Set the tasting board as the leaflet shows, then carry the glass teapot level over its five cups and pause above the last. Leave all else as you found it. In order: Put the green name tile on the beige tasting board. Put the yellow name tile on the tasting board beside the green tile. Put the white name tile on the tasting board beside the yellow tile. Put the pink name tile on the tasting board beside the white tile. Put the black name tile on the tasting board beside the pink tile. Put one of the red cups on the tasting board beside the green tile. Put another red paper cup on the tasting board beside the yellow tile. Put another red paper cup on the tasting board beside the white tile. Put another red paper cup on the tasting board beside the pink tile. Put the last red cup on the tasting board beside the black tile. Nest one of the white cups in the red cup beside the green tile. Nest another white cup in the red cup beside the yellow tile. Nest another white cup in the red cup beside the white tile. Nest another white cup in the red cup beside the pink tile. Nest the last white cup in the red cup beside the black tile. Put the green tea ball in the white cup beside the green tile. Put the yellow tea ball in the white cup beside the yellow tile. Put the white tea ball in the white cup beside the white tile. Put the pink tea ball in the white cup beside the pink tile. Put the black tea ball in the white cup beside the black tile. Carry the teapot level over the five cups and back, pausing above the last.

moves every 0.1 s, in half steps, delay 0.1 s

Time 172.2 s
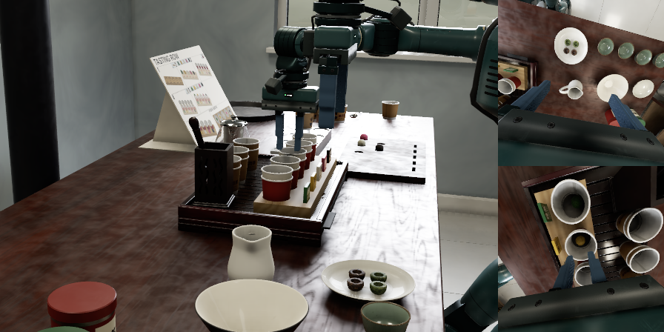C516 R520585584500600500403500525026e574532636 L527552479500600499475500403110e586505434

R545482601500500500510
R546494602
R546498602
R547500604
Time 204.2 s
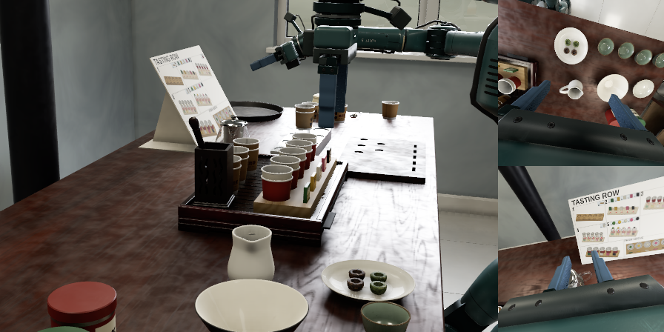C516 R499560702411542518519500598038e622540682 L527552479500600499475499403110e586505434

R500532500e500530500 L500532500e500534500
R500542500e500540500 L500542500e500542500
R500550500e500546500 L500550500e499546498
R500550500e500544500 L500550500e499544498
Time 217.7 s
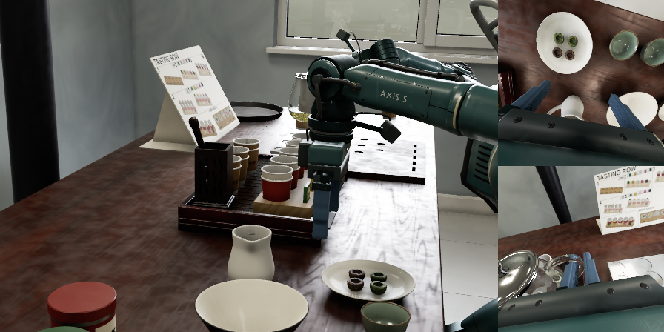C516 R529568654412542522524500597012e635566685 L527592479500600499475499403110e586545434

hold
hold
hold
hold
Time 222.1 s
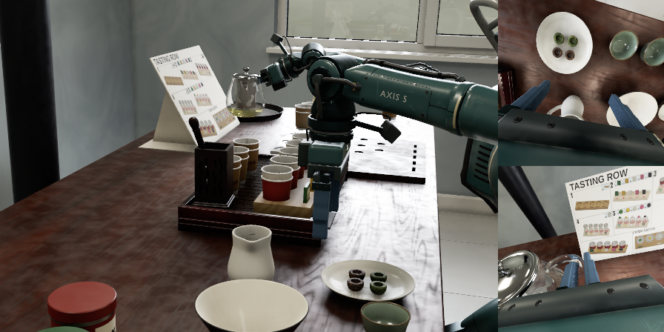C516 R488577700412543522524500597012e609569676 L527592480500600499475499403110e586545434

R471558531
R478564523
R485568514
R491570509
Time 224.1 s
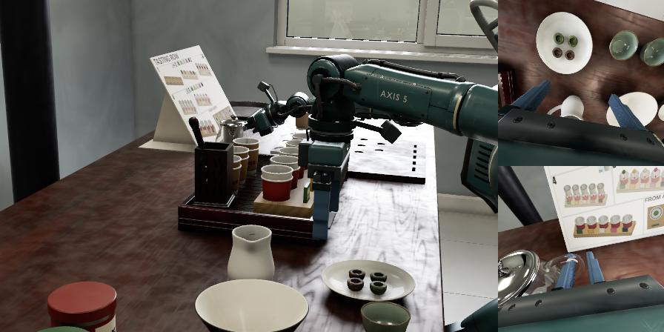C516 R483608707412542522524500597030e603583672 L527592479500600499475499403110e586545434

hold
hold
hold
hold
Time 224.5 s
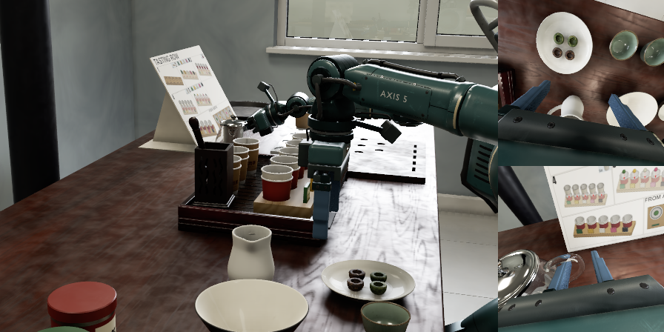C516 R483608707412542522524500597038e603583672 L527592479500600499475499403110e586545434

R518492495
R536482491e547480530
R546476490e558476533
R552474487
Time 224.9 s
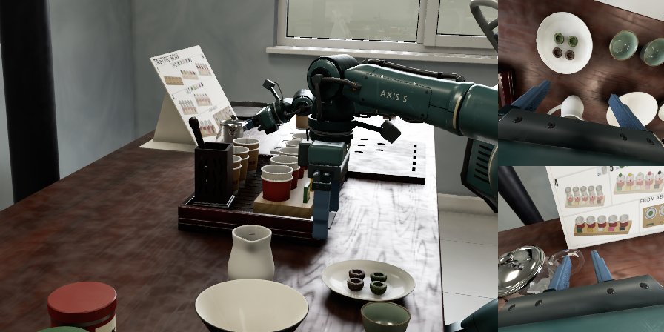C516 R489605705412542522524500597038e610580677 L528592479500600499475499403110e586545434

R563466483
R572448483
R574430482
R566420484
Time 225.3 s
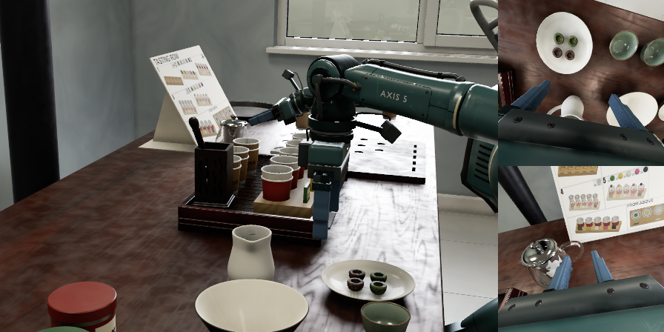C516 R503595702412542523525500597038e626576684 L528592479501600499475500403110e586545434

R550428488
R533446490
R515472494
hold
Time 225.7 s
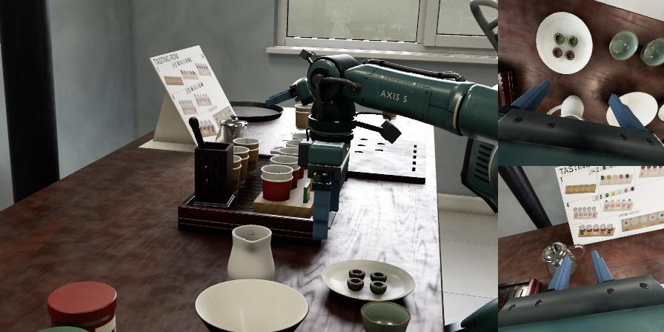C516 R511583699412542522524500597038e633574685 L528592479500600499475500403110e586545434

hold
hold
hold
R500500500
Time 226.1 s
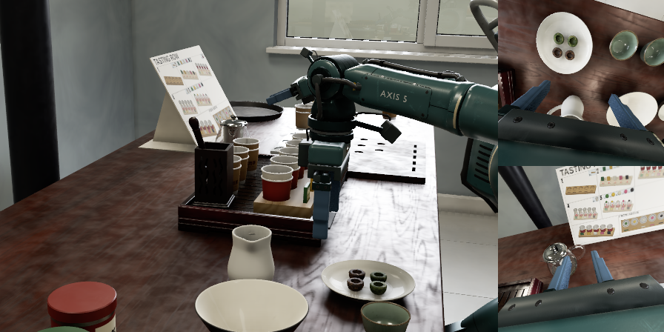C516 R511583699412542522524500597038e633574685 L528592479500600499475499403110e586545434

hold
hold
hold
hold
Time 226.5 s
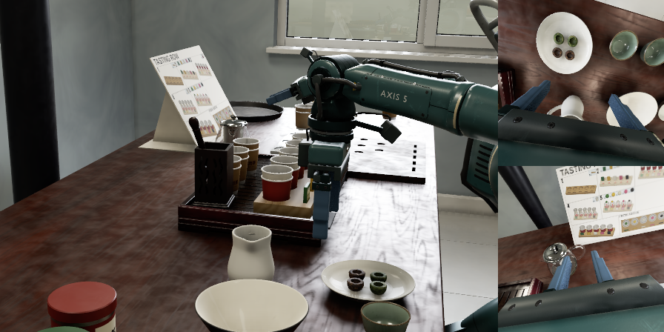C516 R511583699412542522524500597038e633574685 L527592479500600499475499403110e586545434

hold
hold
hold
hold
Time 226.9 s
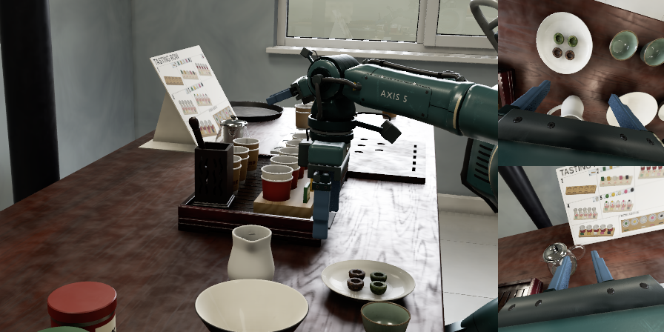C516 R511583699412542522524500597038e633574685 L527592479500600499475499403110e586545434

hold
hold
hold
hold
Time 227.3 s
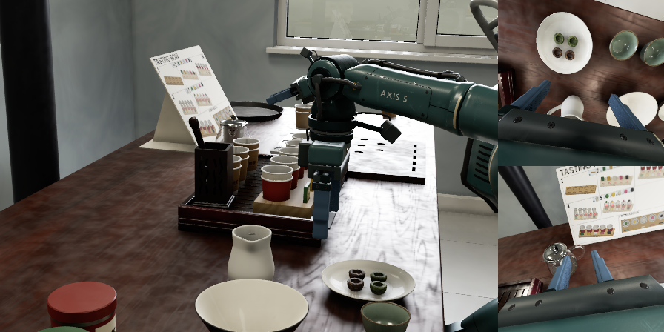C516 R511583699412542522524500597038e633574685 L527592479500600499475499403110e586545434

done
